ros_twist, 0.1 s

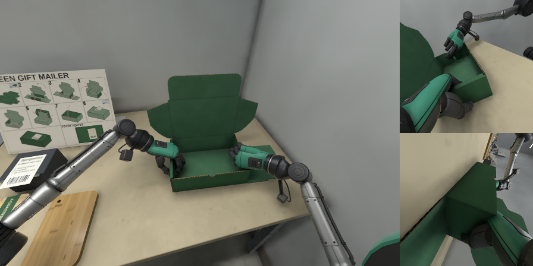R 477 -229 55, 91 -7 -40, 8 100 -1, 0, tips 14 40 125, 23 52 126, 6 52 124, -10 43 56, -22 42 51. L 442 19 22, -22 -11 -97, -4 99 -10, 7, tips 17 -36 123, 21 -56 125, 4 -60 124, -12 -59 121, -28 -62 109. Base. Head -10 38. Camera 114 -13 505, 73 -14 -67, -17 -98 1

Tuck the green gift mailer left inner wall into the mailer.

right_twist: {linear: {x: 0.000, y: 0.000, z: 0.000}, angular: {x: 0.00, y: 0.00, z: 0.00}}
right_gripper: {position: 0.000}
right_thumb: {thumb_x: 0.000, thumb_y: 0.000, thumb_z: 0.000}
right_index: {index_x: 0.000, index_y: 0.000, index_z: 0.000}
right_middle: {middle_x: 0.000, middle_y: 0.000, middle_z: 0.000}
right_ring: {ring_x: 0.000, ring_y: 0.000, ring_z: 0.000}
right_little: {little_x: 0.000, little_y: 0.000, little_z: 0.000}
left_twist: {linear: {x: -0.002, y: 0.000, z: -0.020}, angular: {x: 0.00, y: 0.00, z: 0.00}}
left_gripper: {position: 0.000}
left_thumb: {thumb_x: 0.000, thumb_y: 0.000, thumb_z: 0.000}
left_index: {index_x: 0.000, index_y: 0.000, index_z: 0.000}
left_middle: {middle_x: 0.000, middle_y: 0.000, middle_z: 0.000}
left_ring: {ring_x: 0.000, ring_y: 0.000, ring_z: 0.000}
left_little: {little_x: 0.000, little_y: 0.000, little_z: 0.000}
cmd_vel: {linear: {x: 0.000, y: 0.000}, angular: {z: 0.00}}
head: {pan: 0.00, tilt: 0.00}
